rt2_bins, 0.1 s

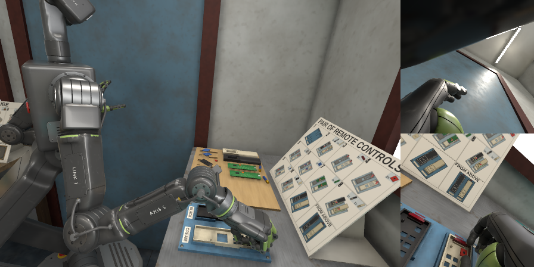R 344 -603 15, 19 -12 -97, 68 -70 22, 8, tips 17 30 106, 18 64 108, 6 43 74, -10 41 64, -22 40 58. L 218 147 264, 84 -24 49, 44 -24 -86, 96, tips 15 12 123, 21 -106 124, 4 -106 125, -13 -107 122, -28 -104 102. Base. Camera -18 -821 435, 56 76 -33, 81 -58 8

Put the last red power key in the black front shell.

0 127 127 133 128 128 128 232 128 128 128 128 128 128 128 128 128 128 128 128 128 128 128 128 128 128 128 128 128 0 128 128 128 128 128 128 128 128 128 128 128 128 128 128 128 128 128 128
